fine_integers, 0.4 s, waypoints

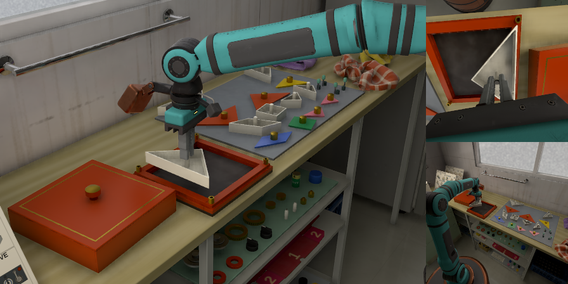R 668 211 897, 0 0 -100, -12 99 0, 11. Base. Camera -25 1103 1507, 51 -73 -46, -82 -57 1
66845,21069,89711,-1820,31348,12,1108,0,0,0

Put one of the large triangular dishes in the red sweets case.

66883,21084,89175,-1791,31359,-36,0,-10,26,0
